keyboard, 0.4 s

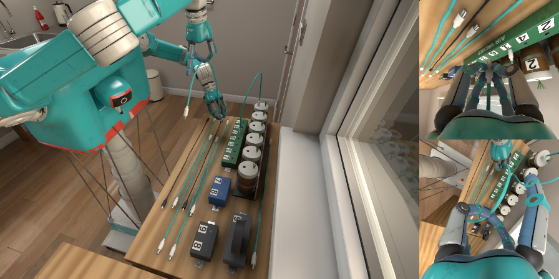R -32 256 693, 7 99 13, 84 1 -54, 0, tips 0 -7 112, 75 0 122, 0 7 113, -81 0 120. L 33 553 797, 35 79 -49, 34 38 86, 11, tips 0 14 125, 13 0 124, 0 -11 125, -12 0 124. Base. Camera 672, -2 66 75, 100 4 0

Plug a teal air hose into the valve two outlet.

L> x11 thumb 0 -19 -13 index -26 0 -20 middle 0 24 -20 ring 25 0 -20
